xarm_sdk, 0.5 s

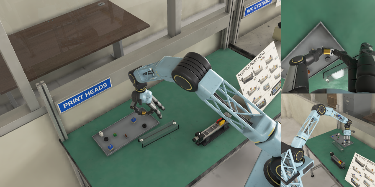R 833 -102 61, -3 -1 -100, -88 -47 4, 31, tips 0 -29 175, 30 107 171, 0 25 177, -30 95 176. Base. Camera 107 789 1279, 47 -56 -68, -81 -57 -8
arm.set_servo_cartesian([832.9, -102.4, 61.4, 178.0, 0.2, -62.1])
arm.set_gripper_position(174)
arm.move_thumb(0.0, -29.2, 174.9)
arm.move_index(30.3, 107.5, 170.7)
arm.move_middle(0.0, 25.2, 177.0)
arm.move_ring(-30.3, 94.9, 176.3)
base.move(0.0, 0.0, 0.0)

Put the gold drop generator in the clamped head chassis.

arm.set_servo_cartesian([725.3, -126.3, 97.1, 184.2, -7.8, -49.5])
arm.set_gripper_position(91)
arm.move_thumb(0.0, -14.9, 171.0)
arm.move_index(30.3, 107.7, 170.5)
arm.move_middle(0.0, 4.4, 169.9)
base.move(0.2, 0.0, 0.0)
